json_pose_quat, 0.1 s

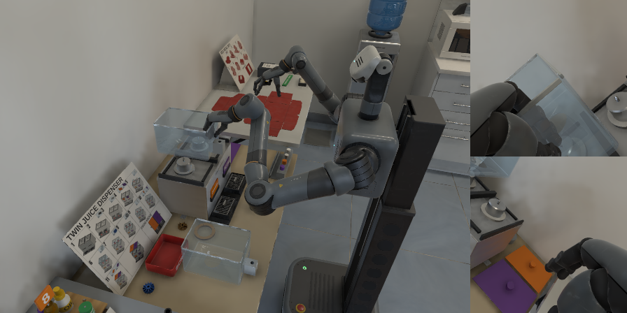R 451 -430 377, 9 1 -100, 98 17 9, 94, tips 17 -9 123, 28 100 125, 6 103 125, -13 40 66. L 601 -30 368, 27 -1 -96, -96 10 -26, 0, tips 17 -39 122, 24 -52 124, 6 -51 124, -13 -51 120. Base. Camera 246 1094 1115, 19 -79 -59, -97 -24 1
{"right": {"position": [0.451, -0.430, 0.377], "rotation": [0.030, 0.642, 0.766, 0.033], "gripper": 0.094, "thumb": [0.017, -0.009, 0.123], "index": [0.028, 0.100, 0.125], "middle": [0.006, 0.103, 0.125], "ring": [-0.013, 0.040, 0.066]}, "left": {"position": [0.601, -0.030, 0.368], "rotation": [0.097, -0.664, 0.735, -0.092], "gripper": 0.000, "thumb": [0.017, -0.039, 0.122], "index": [0.024, -0.052, 0.124], "middle": [0.006, -0.051, 0.124], "ring": [-0.013, -0.051, 0.120]}, "base": [0.000, 0.000, 0.000]}

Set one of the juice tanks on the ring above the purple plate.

{"right": {"position": [0.450, -0.429, 0.377], "thumb": [0.017, -0.008, 0.123], "index": [0.028, 0.103, 0.125]}, "left": {"position": [0.593, -0.083, 0.370], "rotation": [0.102, -0.663, 0.735, -0.098], "thumb": [0.023, -0.076, 0.101], "index": [0.022, -0.028, 0.111], "middle": [0.006, -0.042, 0.119], "ring": [-0.012, -0.043, 0.116]}}
